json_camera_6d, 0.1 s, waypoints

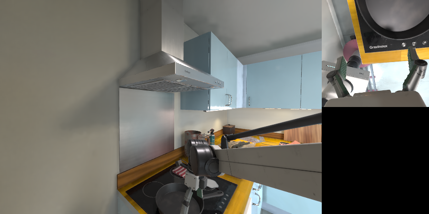R 132 419 511, -7 100 5, 66 1 75, 126. Base. Camera 569, 0 -100 -2
{"arm": {"position": [0.132, 0.419, 0.511], "rotation": [-0.745, -0.084, 0.662, 0.664, 0.008, 0.748], "gripper": 0.126}, "base": [0.000, 0.000, 0.000]}

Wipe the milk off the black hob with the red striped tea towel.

{"arm": {"position": [0.140, 0.415, 0.530], "rotation": [-0.751, -0.080, 0.655, 0.656, 0.012, 0.754], "gripper": 0.126}, "base": [0.001, 0.000, 0.000]}
